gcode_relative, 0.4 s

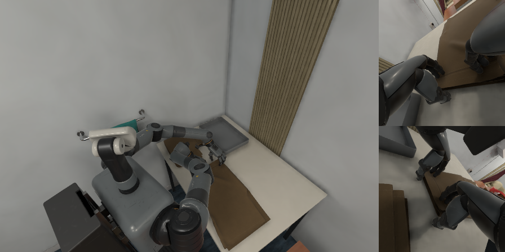R 519 112 19, 3 -6 -100, 41 -91 7, 52, tips 17 12 124, 27 81 125, 6 81 124, -16 81 121. L 636 71 19, 0 -5 -100, -11 99 -5, 52, tips 16 -12 123, 27 -80 125, 6 -80 124, -16 -81 121. Base. Camera -23 -399 1034, 52 56 -64, 69 -72 -8

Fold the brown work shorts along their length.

T1 G91 G1 X0.1 Y-2.0 Z-0.8 A0.0 B0.0 C0.0 S43.1
T1 M100 (thumb) -0.1 5.6 0.0
T1 M100 (index) -0.1 -4.6 0.0
T1 M100 (middle) 0.0 -5.4 -0.2
T1 M100 (ring) 0.1 -4.8 0.0
T2 G91 G1 X0.4 Y-1.2 Z-0.2 A0.0 B0.0 C0.0 S42.8
T2 M100 (thumb) -0.1 -5.1 1.0
T2 M100 (index) 0.0 6.2 -0.2
T2 M100 (middle) 0.0 5.2 0.0
T2 M100 (ring) 0.5 5.7 0.0
